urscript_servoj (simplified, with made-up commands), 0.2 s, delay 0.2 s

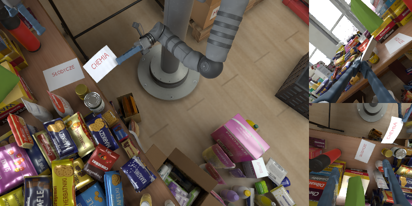R joints 99 48 -79 81 146 -139 90, 584 -343 1119, 0 0 -100, 5 100 0, 124. L joints 53 16 -118 111 -12 -115 -92, 456 -65 883, 95 -32 4, -15 -54 -83, 0. Camera 799 332 1824, -26 -15 -95, -52 85 1
right: servoj([1.7247, 0.8355, -1.3794, 1.4068, 2.5495, -2.4195, 1.5674])
right: rq_move(0)
left: servoj([0.9274, 0.2713, -2.0578, 1.9407, -0.2029, -2.0125, -1.6041])
left: rq_move(255)

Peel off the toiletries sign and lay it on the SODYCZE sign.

right: servoj([1.7241, 0.8360, -1.3786, 1.4070, 2.5491, -2.4187, 1.5667])
left: servoj([1.2007, 0.0717, -2.1317, 1.8104, -0.0293, -1.7332, -1.8577])
